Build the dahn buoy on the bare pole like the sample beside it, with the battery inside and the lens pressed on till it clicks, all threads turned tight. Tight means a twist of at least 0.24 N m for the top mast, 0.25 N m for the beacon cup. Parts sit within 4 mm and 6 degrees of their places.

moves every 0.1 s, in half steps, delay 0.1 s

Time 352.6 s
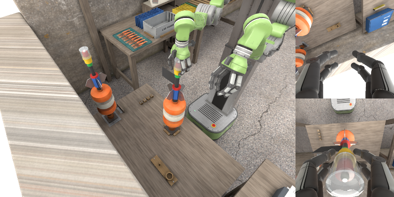C550 R531650423499600500575501434044t519470647i518529646m482530646r482470647e571609487 L565632368460583461533473409035t518526647i518475647m482475646r482525646e631633433

R502498506500390500500e497504499
R502498506500392500500e498504501
R502498506501392502500e498500501
R501498504501390502500e498500501
R501498504500390500500e496502500
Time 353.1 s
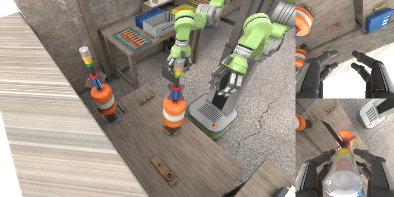C550 R531650424498600500596502529044t519470647i518529646m482530646r482470647e572609487 L565632368460583461533473409035t518526647i518475647m482475646r482525646e631633433

R501500504500390500500e496502500
R501498504500390500500e495504498 Le497496497
R502498506500390500500e496502500
R500498506500390500500e496500500
R500498506500390500500e496498500
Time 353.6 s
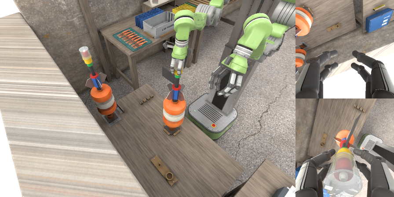C550 R531650424500600499525501597044t519470647i518529646m482530646r482470647e571610487 L565632368460583461533473409035t518526647i518475647m482475646r482525646e631633433

R501498504500390500500e495498498
R501498504500392500500e495498498
R501500504500392500500e495498498
R502498506500398500500e495498498
R502498506500410500500
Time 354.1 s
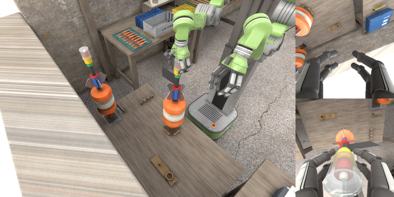C550 R531651423501600500439501579044t519470647i518529646m482530646r482470647e571609487 L565632368460583461533473409035t518526647i518475647m482475646r482525646e631632433

R501498504500436500500e495494498
R501498504500470500500
hold
hold
hold
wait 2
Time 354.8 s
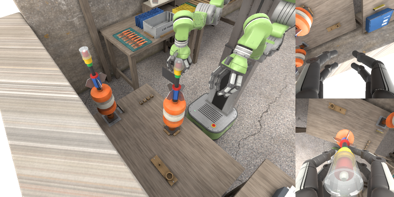C550 R531650423501600500414501550044t519470647i518529646m482530646r482470647e571608487 L565632368460583461533473409035t518526647i518475647m482475646r482525646e631633433

R502500506
hold
R501500504
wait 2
R502498506498502501500t500503500i500498500m500498500r500503500
Rt500508500i500496500m500495500r500505500
R500500506499504498500t500505500i500496500r500505500
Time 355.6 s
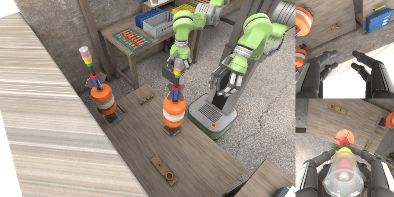C550 R531651423501600499414501551041t519471647i518529646m482529646r482471647e571609487 L565632368460583461533473409035t518526647i518475647m482475646r482525646e631633433

Rt500505500i500496500m500495500r500505500
R501498504500502500500t499500500i500496500m500495500r500505500
R501498504500504500500i500496500r500505500
Rt500501500i500500501m500499500r500501500
R500498506500510500500t500509497i500490497m500491497r500510496
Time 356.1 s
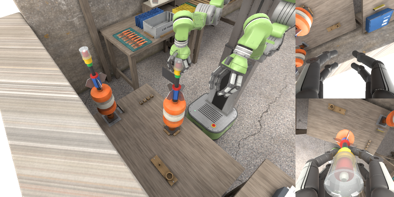C550 R531651423502600500416502554032t518475647i518523646m482522646r482478647e570609487 L565632368460583461533473409035t518526647i518475647m482475646r482525646e631633433

R502498506500550500500t500516495i500481493m500481493r500520492
R502500506500594500500t500517494i500479492m500480492r500521492
R500498506500614500500t500519493i500476490m500478491r500522491
R500498506500618500500t500520492i500474488m500476489r500524489e497510497
R500498506498618501500t500521491i500472487m500474488r500526488e500502500
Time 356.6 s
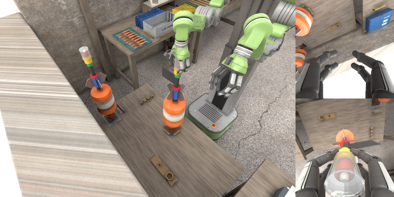C550 R531651423501600499469501595025t519479646i518520645m482518645r482482645e570613486 L565632368460583461533473409035t518526647i518475647m482475646r482525646e631632433

R500498506498618501500i500471486m500473487r500527487e500502500
R502498506498618501500i500472487r500526488e499502496
R501498504500618500500t499519492i500473488m500475488r500525488e499500496
R501496504500618500500t499518493i500474489m500476489r500524489e499500496
R500496506499618503500i500475489r500523490e499502496
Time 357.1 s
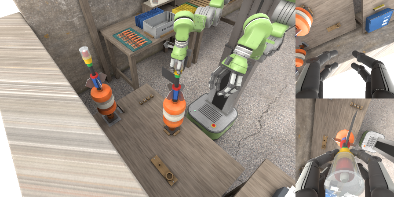C550 R531651423500600499571500570024t519480645i518520645m482518645r482483645e570613486 L565632368460583461533473409035t518526647i518475647m482475646r482525646e631632433

R500496506499618503500t499517493e501502497
R501496508501618502500e499500496
R501498508501618502500m500477490r500522490e497498492
R502498506501618502500e497496492
R502498506500616500500e497496492
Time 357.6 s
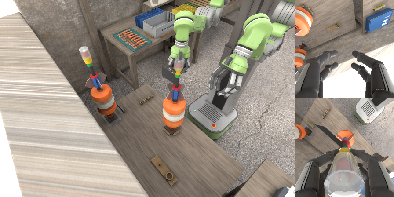C550 R531651423499600500598501479024t519480645i518520645m482518645r482483645e571613486 L565632368460583461533473409035t518526647i518475647m482475646r482525646e631632433

R503496508500618500500e495496493
R501496508501618502500e495496493
R501498508503618501500e495494493
R503498508502618499500e495492493
R503496508500618500500e494492496
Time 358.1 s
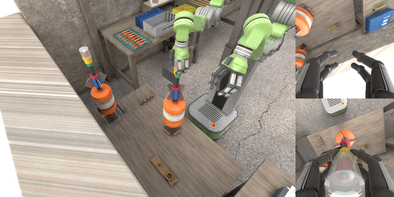C550 R531651423500600501515501401024t519480645i518520645m482518645r482483645e570613485 L565632368460583461533473409035t518526647i518475647m482475646r482525646e631632433

R503496508500618500500e494494496
R503498508502618499500e494494496
R503496508501618497500i501475489m501476489r501522490e493494494
R502496506499614498500e493498498
R502498506500602500500
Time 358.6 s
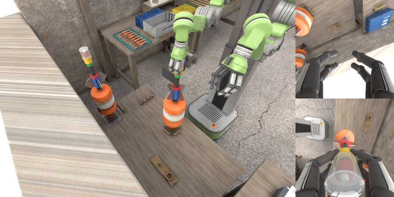C550 R531651423501600501426501433024t519480645i518520645m482518645r482483645e570612485 L565632368460583461533473409035t518526647i518475647m482475646r482525646e631632433

R503496508500584500500
R502496506499550498500
R500496506499518498500t499515494i501478491m501480491r501519492
Rt499512496i501483494m501484494r501514495
Ri501483494m501484494r501514495
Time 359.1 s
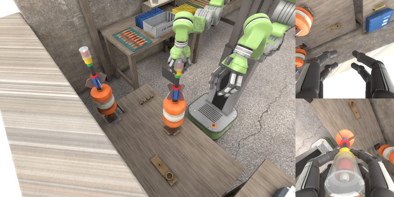C550 R531651423501600501401501488024t519480645i518520645m482518645r482483645e570614485 L565632368460583461533473409035t518526647i518475647m482475646r482525646e631632433

Rt499510497i501486495m501487495r501512496
R502498506499498498500t500504499i500495499m500495499r500505499
Rt500500499i500500499m500501500r500500499
R500498506499496498500t500499500i500501500m500501500r500499500
R500498506499488498500i500501500m500501500r500499500
R502498506500454500500t500499500i500501500m500502500r500498500
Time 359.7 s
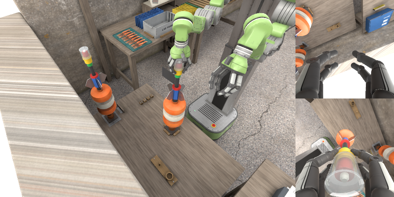C550 R531651423501600501401502485030t519477646i518522646m482520645r482480645e569614485 L565632368460583461533473409035t518526647i518475647m482475646r482525646e631632433

R502498506498414501500t500495499i500505500m500507500r500493500
R502498506500394500500t500493499i500507500m500510500r500491500
R502498506500390500500t499494501i500507501m500510501
R504498505500390500500t499498501i500503501m500505501r500496501
R504500505500392500500m500501501e500490500
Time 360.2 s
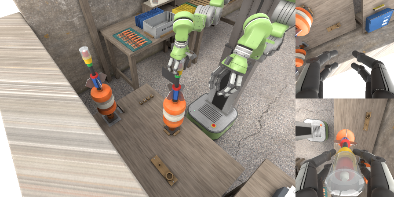C550 R531651424500600501437501422043t519470646i518529646m482529646r482472646e570610486 L565632368460583461533473409035t518526647i518475647m482475646r482525646e631632433

R503500503500392500500e499498498
R501498504500390500500e499500496
R502498506500390500500e497500499
R502498506500392500500e498502501
R502500506500392500500e498502501
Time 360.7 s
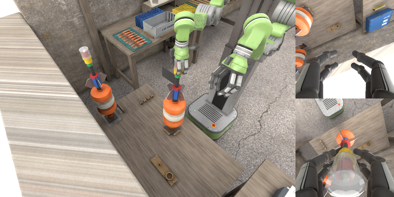C550 R531651424499600501542501409044t518470647i518530647m482530647r482470647e571609487 L565632368460583461533473409035t518526647i518475647m482475646r482525646e631632433

R502498506500390500500e498500501
R502498506500390500500e497504499
R501498504500390500500e497504499
R501500504500390500500e497500499
R501498504500392500500e498500501
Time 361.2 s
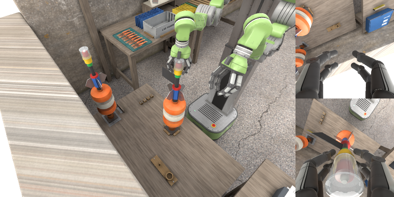C550 R531651423499600500599501489044t518470647i518530647m482530647r482470647e571610487 L565632368460583461533473409035t518526647i518475647m482475646r482525646e631632433

R502498506500392500500e497504499
R500498506500390500500e496502500
R500498506500390500500e496498501
R501498504500390500500e497500499
R501500504498390501500e497502499
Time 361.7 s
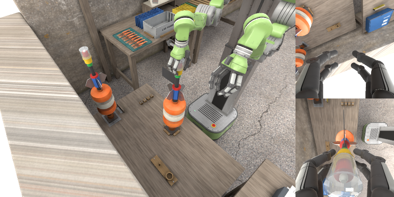C550 R531651424500600499561501579044t518470647i518530647m482530647r482470647e571610487 L565632368460583461533473409035t518526647i518475647m482475646r482525646e631633433

R501498504498390501500e496500500
R502498506500392500500e495500498
R502498506500390500500e495498498
R501498504500390500500e495498498
R501498504500392500500e496498495
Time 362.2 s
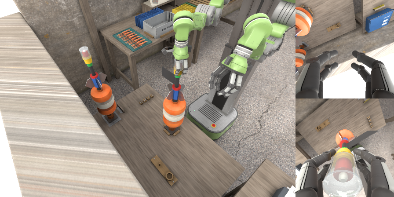C550 R531651424501600499474501597044t518470647i518530647m482530647r482470647e571610487 L565632368460583461533473409035t518526647i518475647m482475646r482525646e631633433

R501500504500404500500e496500495
R501498504498422501500
R502498506498454501500
hold
hold
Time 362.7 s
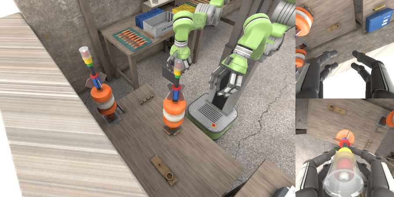C550 R531651423501600499414501551044t518470647i518530647m482530647r482470647e571609487 L565632368460583461533473409035t518526647i518475647m482475646r482525646e631633433

hold
R501498504500502500500t500505500i500494500m500494500r500506500
Rt500511500i500489500m500489500r500511500
R501498504500504500500t500504499i500494499m500494499r500506499
Rt500512496i500482494m500483494r500517494
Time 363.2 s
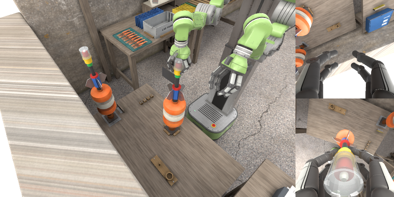C550 R531651423501600499415501552031t518476647i518523647m482522646r482478647e571609487 L565632368460583461533473409035t518526647i518475647m482475646r482525646e631632433

R500500506500504500500t500519492i500473488m500474488r500526488
Rt500515494i500478491m500480492r500520492
R502496506500504500500t500517493i500476490m500479491r500522491
Rt500518493i500474489m500478490r500523490
Rt500517494i500476490m500480491r500521491
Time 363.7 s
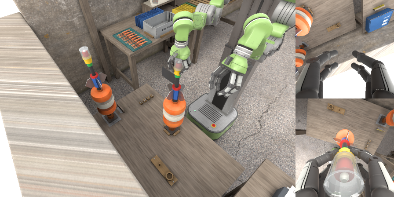C550 R531651423501600500416501554026t519479645i518520645m482518644r482482645e571609487 L565632368460583461533473409035t518526647i518475647m482475646r482525646e631632433

R500496506497510499500t500518493i500474489m500478490r500522490
R502496506497548499500t499520492i500470486m500474488r500526488
R501496504500588500500t499519492i500472487m500476489r500524489
R501496504500606500500t499516494i500476490m500480492r500520492
R501496504498610501500t500519492i500472487m500477489r500523489e497512497
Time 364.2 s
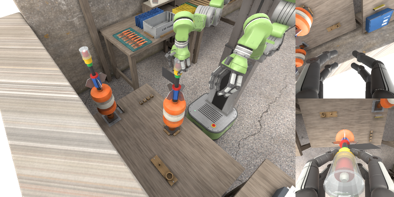C550 R531651423501600500457501590026t519479645i518520645m482518644r482482644e570612486 L565632368460583461533473409035t518526647i518475647m482475646r482525646e631632433

R500496504498610501500t500522491i500469485m500473487r500527487
R500496506497610499500t500524489i500465482m500470484r500530484e495504498
R500496506498610501500t499524489e497500497
R500496504498608501500e499498496
R500496504498608501500r500529485e497498497
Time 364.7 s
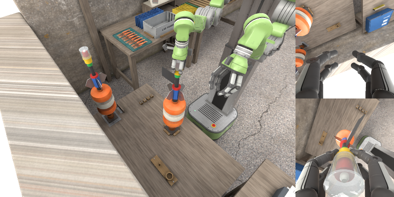C550 R531651423499600499554501584025t519479645i518520645m482517644r482483644e571613486 L565632368460583461533473409035t518526647i518475647m482475646r482525646e631632433

R500496504498610501500e496500495
R500496506498610501500e497496497 Le497502497
R500496506498610501500
R500496506499610503500
R500496506501608502500
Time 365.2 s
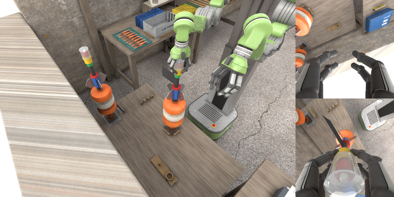C550 R531652423499600500600501508025t519479645i518520645m482517644r482483644e570613486 L565632368460583461533473409035t518526647i518475647m482475646r482525646e631632433

R500496506500608500500
R501496508501610502500
R501496508501610502500
R503496508501610502500
R501496508501608502500
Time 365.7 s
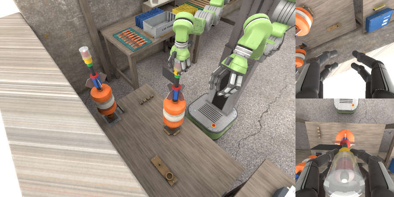C550 R531652423500600501550501414025t519479645i518520645m482517644r482483644e569616484 L565632368460583461533473409035t518526647i518475647m482475646r482525646e631633433

R501496508501608502500
R503496509500610500500
R503496508502608499500
R503496508502596499500
R503496508502580499500
